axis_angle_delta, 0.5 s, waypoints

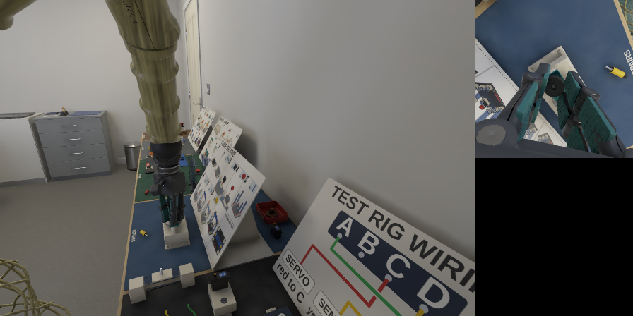R 585 -231 101, -1 0 -100, -36 93 0, 22. Camera 356 -850 520, 58 74 -34, 79 -61 1

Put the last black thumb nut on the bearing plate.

position: 0.0 -0.1 -0.5; rotation: -0.01 0.00 -1.00 58.6; gripper: 1.3
